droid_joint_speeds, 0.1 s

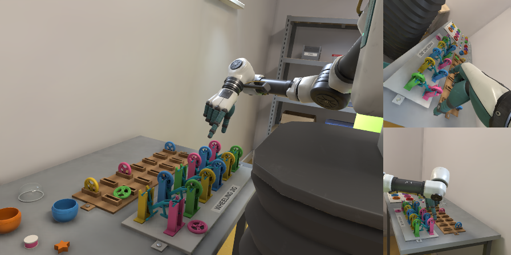R joints 16 55 59 -88 97 64, 393 -442 115, 14 7 -99, 0 100 7, 71, tips 16 -12 123, 15 106 124, 6 43 75, -10 40 66, -21 40 59. Torso joints 370. Base. Camera 93 383 359, 41 -87 -26, -89 -45 10

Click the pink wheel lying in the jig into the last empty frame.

[-0.45, 0.13, 0.58, 0.34, -0.39, 0.21, 0.30, 0.000, 0.076, 0.004, 0.001, -0.081, 0.002, 0.000, 0.000, 0.000, 0.000, 0.000, 0.000, 0.000, 0.000, 0.000, 0.000, 0.000, 0.000, 0.00]
